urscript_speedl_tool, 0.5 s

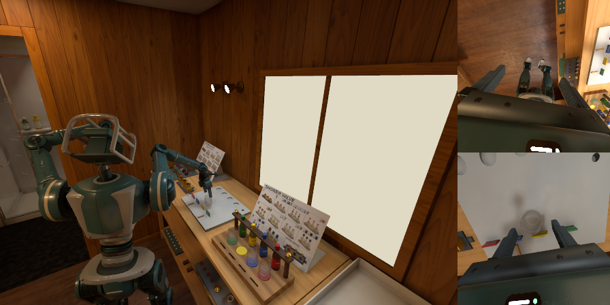R -148 769 1270, 14 99 9, 54 0 -84, 70. L -695 459 1140, 0 100 0, 99 0 16, 110. Base. Camera 893, 0 34 94, 100 0 0

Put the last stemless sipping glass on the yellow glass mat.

speedl(in_tool([0.000, -0.009, 0.011, 0.00, 0.00, 0.00]), a=5) # right
rq_move(93) # right
speedl(in_tool([0.000, 0.000, 0.000, 0.00, 0.00, 0.00]), a=5) # left
rq_move(0) # left
set_base([0.000, 0.000, 0.000])
